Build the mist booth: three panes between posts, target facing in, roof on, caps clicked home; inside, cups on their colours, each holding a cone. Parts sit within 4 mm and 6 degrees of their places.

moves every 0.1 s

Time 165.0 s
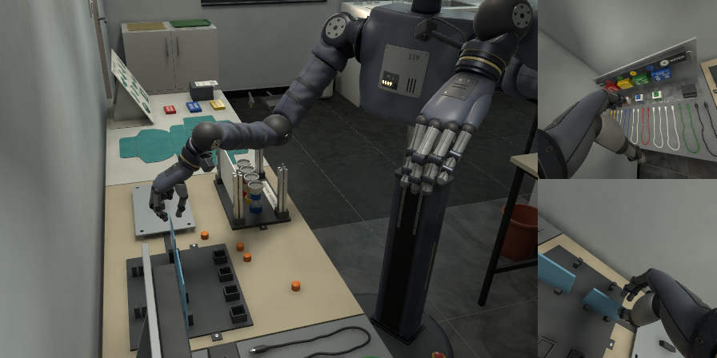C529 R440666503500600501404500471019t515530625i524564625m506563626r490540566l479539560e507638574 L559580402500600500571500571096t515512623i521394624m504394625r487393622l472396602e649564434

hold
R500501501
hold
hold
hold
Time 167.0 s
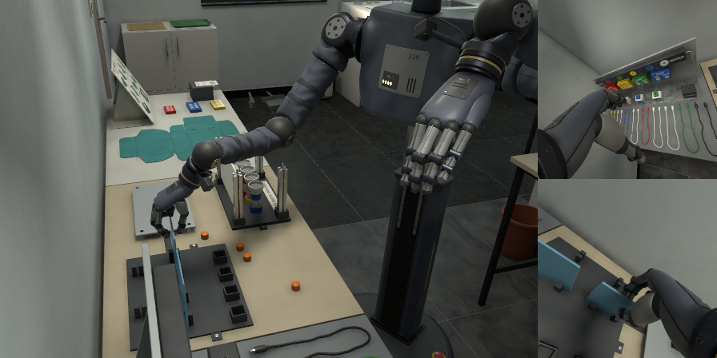C529 R440678502501600500404501472019t515530625i524564625m506563626r490540566l479539560e510640575 L559580402500600500571500571096t515512623i521394624m504394625r487393622l472396602e649564434

hold
Rt500506500i500496500m500495500
Ri500495500m500494500
Rt500506500i500495500m500494500
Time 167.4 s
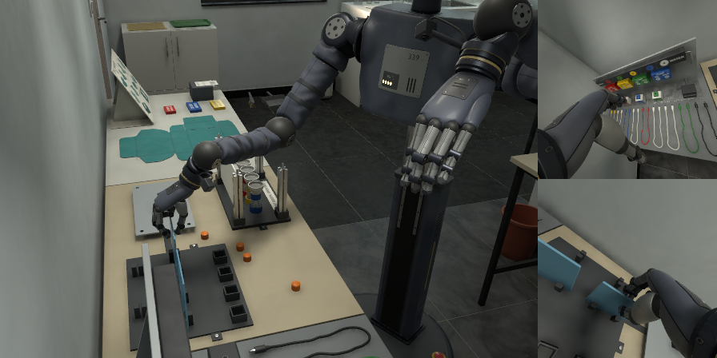C529 R440678502501600500404501472010t515535625i524560625m506559626r490540566l479539560e510640575 L560580402500600500571500571096t515512623i521394624m504394625r487393622l472396602e649564434

Rt500506500i500495500m500494500
Rt500505500i500495500m500494500
Rt500506500i500495500m500494500
Rt500501499i500494500m500499499
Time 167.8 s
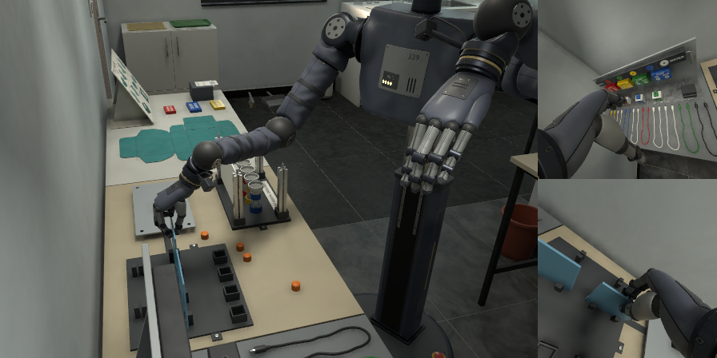C529 R440678502501600500404501472001t515538626i524555626m506554627r490540566l479539560e510640575 L560580402500600500571500571096t515512623i521394624m504394625r487393622l472396602e649564434

Rt501513495i499495498m500494496
Rt504534483i496486493m499484490r500500497l500500498
Rt508550467i494478487m498476484
Rt509551462i494474485m498474482r500500497l501500497
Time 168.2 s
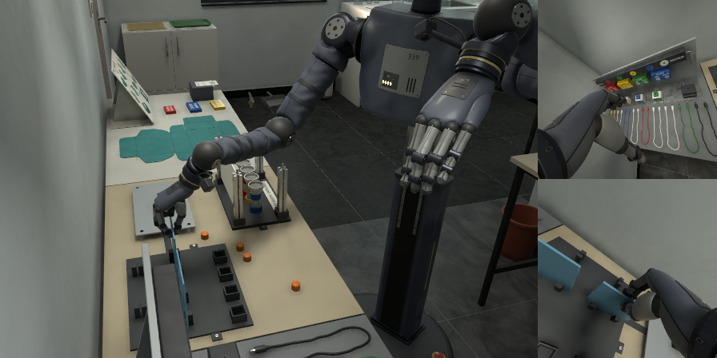C529 R440678502501600500404501472000t515541624i523554625m506554625r490540564l479540558e510640575 L559580402500600500571500571096t515512623i521394624m504394625r487393622l472396602e649564434

Rm498473482r500500497
Ri494474485r500500497l501500498
Rt509549463r500500497l500500498
Rr500500497l500500498
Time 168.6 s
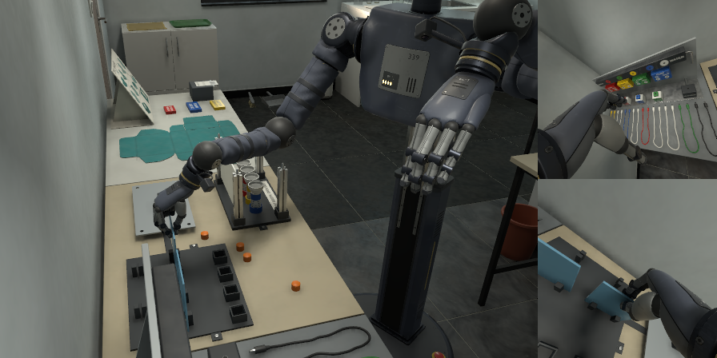C529 R440678502500600500404500472000t515542624i523554625m506554625r490540560l479540555e510640575 L559580402500600500571500571096t515512623i521394624m504394625r487393622l472396602e649564434

R500498500
R500491500r500501497l500501498
R500483500
R500475501
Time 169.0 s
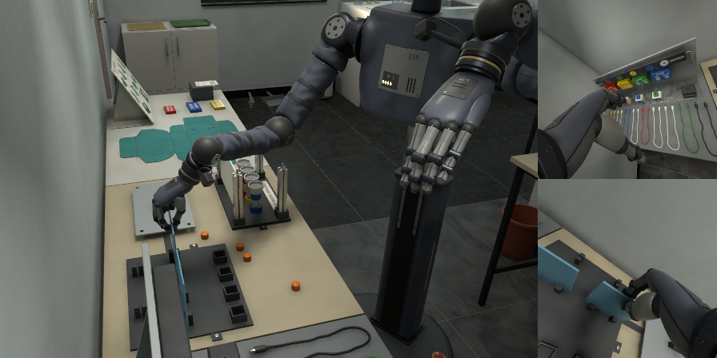C529 R440673502500600500404500472000t515542624i523554625m506554625r491541558l479541553e509640574 L559580402500600500571500571096t515512623i521394624m504394625r487393622l472396602e649564434

R501469502500499500500r499501499l500501498e491495502
R503462508500497500500
R505458517500494500500
R508459529500490500500m497473481r500501499
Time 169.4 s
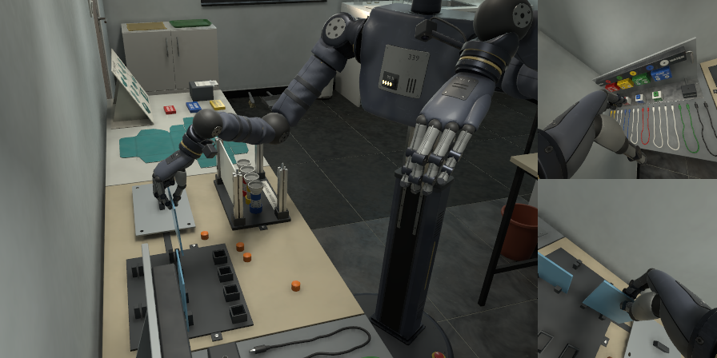C529 R441657507500600500406500466000t515542624i523554625m506554626r490541557l478541551e506638578 L559580402500600500571500571096t515512623i521394624m504394625r487393622l472396602e649564434

R511464537500487500500
R513468542500485500500
R514472545500484500500
R514476546500483500500
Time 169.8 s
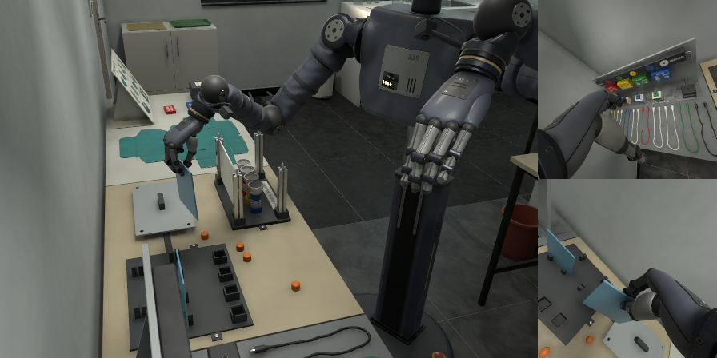C529 R447643526499600499416499446000t515542624i523554625m506554625r490542556l478541551e504638594 L559580403500600500571500571096t515512623i521394624m504394625r487393622l472396602e649564434

R515478547500482500500
R515480549500482500500
R515482550500482500500
R515483550500482500500
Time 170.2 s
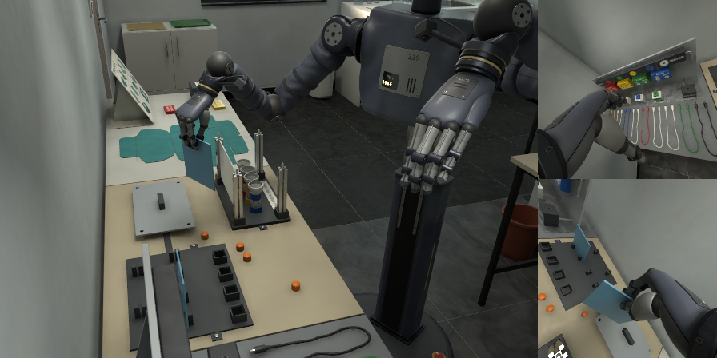C529 R453635547498600499434498425000t515542624i523554625m506554626r490542556l478541551e505636615 L559580402500600500571500571096t515512623i521394624m504394625r487393622l472396602e649564434

R515484550499482499500
R515486550499482499500
R515487551500482500500
R515488551500481500500e518492532
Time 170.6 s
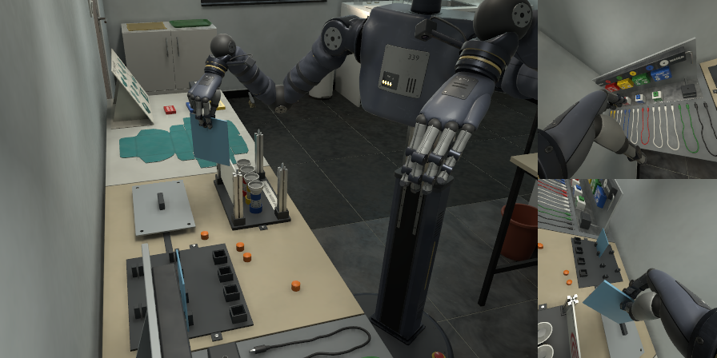C529 R460629569498600497457497410000t515542624i523554625m506554625r490542556l478541551e511633631 L559580402500600500571500571096t515512623i521394624m504394625r487393622l472396602e649564434

R515489551499481499500e518487535
R515490552499482499500e519481540
R516492553500482500500e521477541
R516493553500481500500e522475539
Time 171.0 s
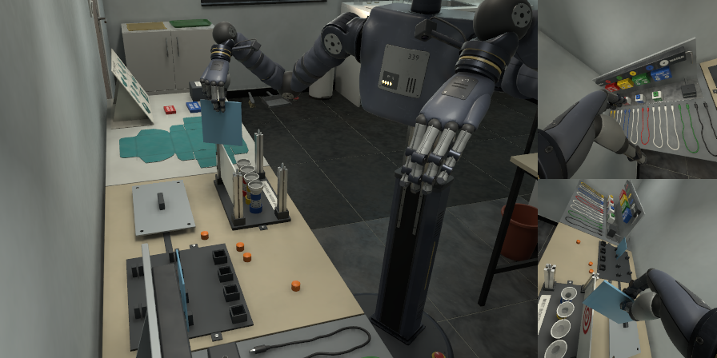C529 R467625591499600496484496401000t515542624i523554625m506554626r490542556l478541551e520626647 L559580403500600500571500571096t515512623i521394624m504394625r487393622l472396602e649564434

R515493552499481499500e522473535
R515495552499482499500e522472531
R514497552500482499500e522471529
R514501550500482499500e521472525
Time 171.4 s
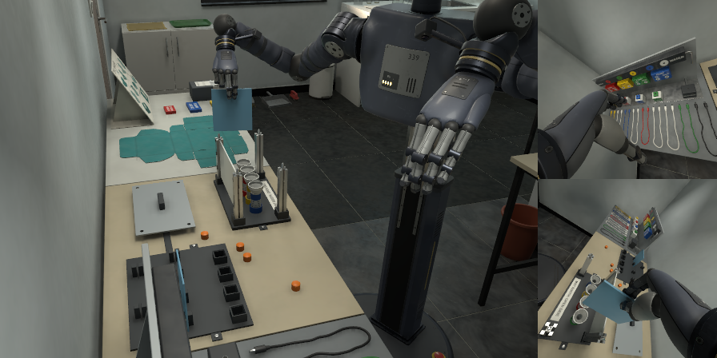C529 R473623614500600495512495401000t515542624i523554625m506554625r490542556l478541551e530615661 L559580403500600500571500571096t515512623i521394624m504394625r487393622l472396602e649564434

R513505547499483499500e517480517
R510510535499488500500e514487511
R506513521500493500500e512490508
R502509510e507492505
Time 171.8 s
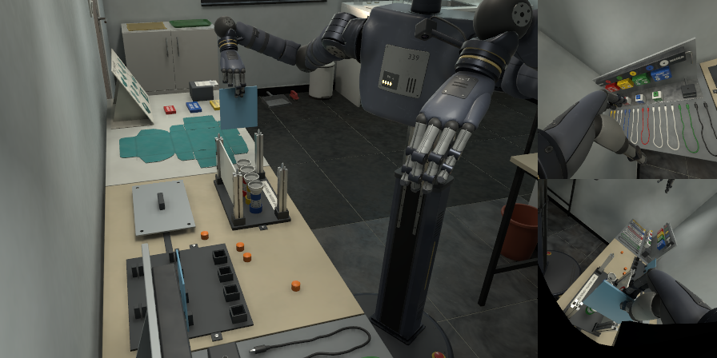C529 R477627626501600494528494404000t515542624i523554625m506554626r490542556l478541551e536608667 L559579403500600500571500571096t515512623i521394624m504394625r487393622l472396602e649564434

R500504503
hold
hold
Rt508548464i494474484r500501500
hold
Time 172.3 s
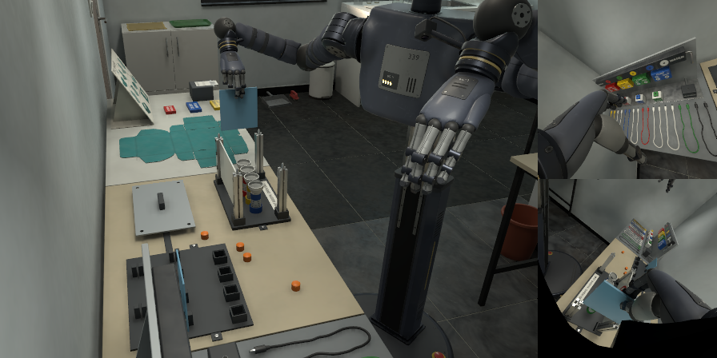C529 R477628627502600494527494404000t515542624i523554625m506554626r490542556l478541551e537607667 L559580403500600500571500571096t515512623i521394624m504394625r487393622l472396602e649564434

hold
R502501501499499502500
R504503501498498504500
R505504500498498505500
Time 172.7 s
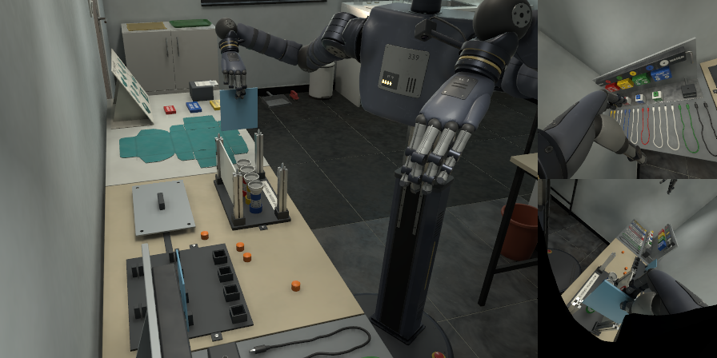C529 R477628627499600493529493405000t515542624i523554625m506554626r490543556l478541551e538609667 L559580402500600500571500571096t515512623i521394624m504394625r487393622l472396602e649564434

R504506500498499505500
R503508500
R501510500
R500507500
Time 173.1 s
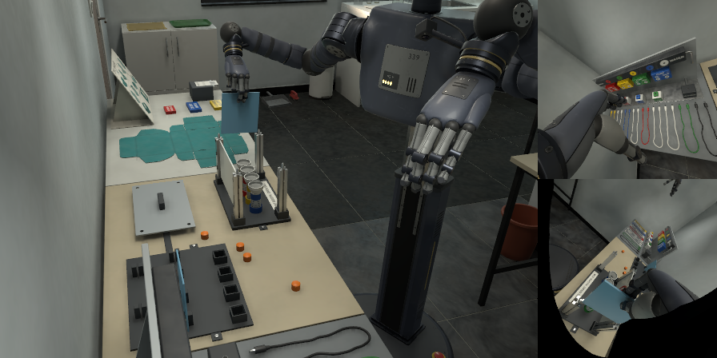C529 R478632627494599491530493405000t515542624i523554625m506554626r490543556l478541551e542611666 L560580403500600500571500571096t515512623i521394624m504394625r487393622l472396602e649564434

hold
hold
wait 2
R500502500500499501500
R501504500
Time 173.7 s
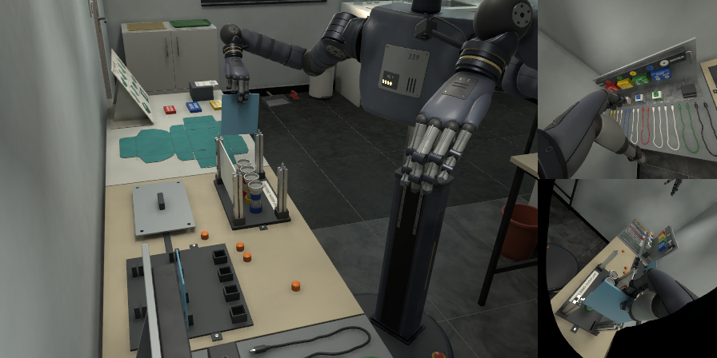C529 R478633627494599491531493405000t515542624i523554625m506554626r490543556l478541551e542612666 L560580403500600500571500571096t515512623i521394624m504394625r487393622l472396602e649564434

R502505501
R503505501
hold
R502500501
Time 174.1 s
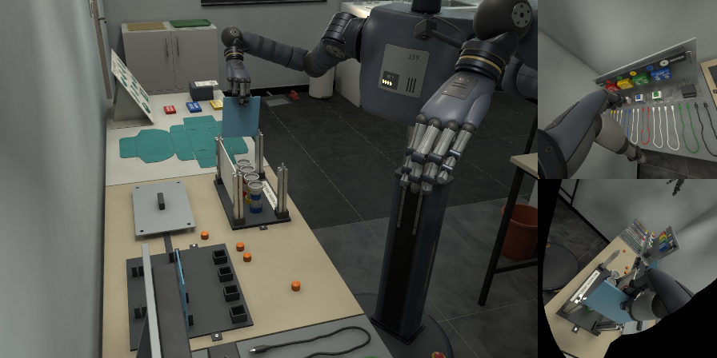C529 R479635627494599491531493405000t515542624i523554625m506554626r490543556l478541551e544613666 L559580403500600500571500571096t515512623i521394624m504394625r487393622l472396602e649564434

hold
hold
R500500500
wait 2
R499500499500500499500
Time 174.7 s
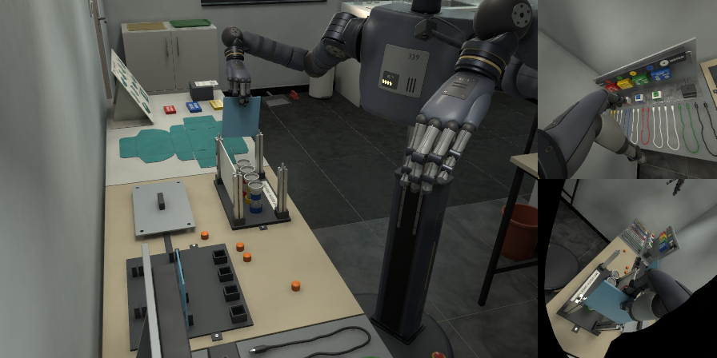C529 R479635627494599491531493405000t515542624i523554625m506554626r490543556l478541551e544613666 L559580403500600500571500571096t515512623i521394624m504394625r487393622l472396602e649564434

R497501499501500497500
R496502499502500496500
R496502499502500496500
R496501499501500496500
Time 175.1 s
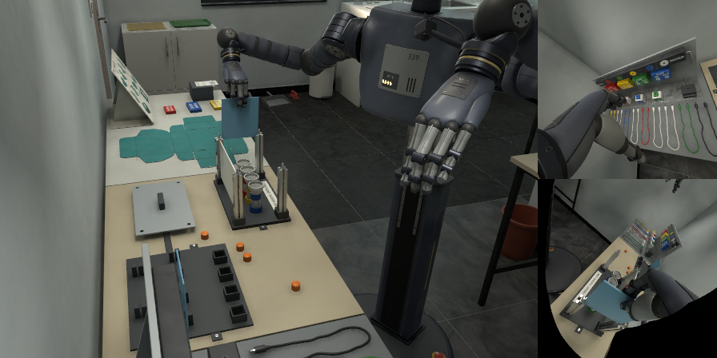C529 R478636627499600493531494405000t515542624i523554625m506554625r490543556l478541551e541611666 L559580403500600500571500571096t515512623i521394624m504394625r487393622l472396602e649564434

R496500499501500497500
R497500499t508548465
R499500500500500499500
hold
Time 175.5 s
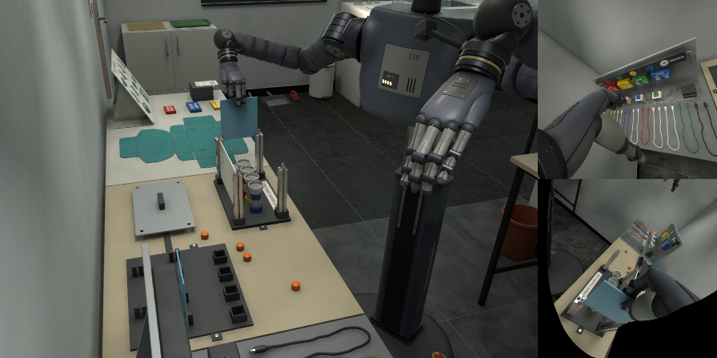C529 R477636627502600493530493405000t515542624i523554625m506554625r490543556l478541551e538610666 L559580402500600500571500571096t515512623i521394624m504394625r487393622l472396602e649564434

hold
hold
R500506500
R500514500
R501520500
